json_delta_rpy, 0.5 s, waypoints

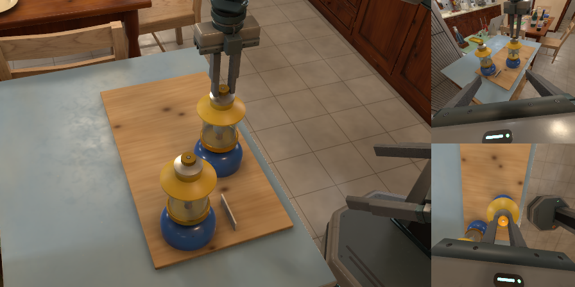R 683 -303 259, 0 0 -100, -98 22 0, 28. L 612 70 302, 35 -79 -51, -90 -44 7, 128. Camera 1146 358 929, -39 -57 -73, -85 52 5

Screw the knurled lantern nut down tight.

{"right": {"position": {"x": -0.5, "y": -0.7, "z": -0.2}, "rotation": {"roll": 0.1, "pitch": 0.1, "yaw": 11.0}, "grip": 0.30}, "left": {"position": {"x": -0.1, "y": -0.4, "z": 0.0}}}
